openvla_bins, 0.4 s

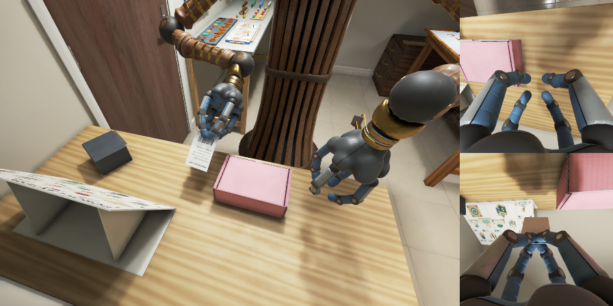R -65 -56 656, -39 88 -28, 52 -4 -85, 2, tips 0 -11 177, 11 0 178, 0 11 178, -11 0 178. L 251 86 555, -21 63 75, 87 -24 44, 39, tips 0 30 179, 29 0 179, 0 -29 179, -30 0 179. Base. Camera 1396, 0 -69 -73

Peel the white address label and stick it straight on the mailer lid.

197 155 104 128 115 116 0 128 128 128 128 128 128 128 128 128 128 128 128 128 128 128 128 128 128 52 128 128 128 128 128 128 128 128 128 128 128 128 128 128 128
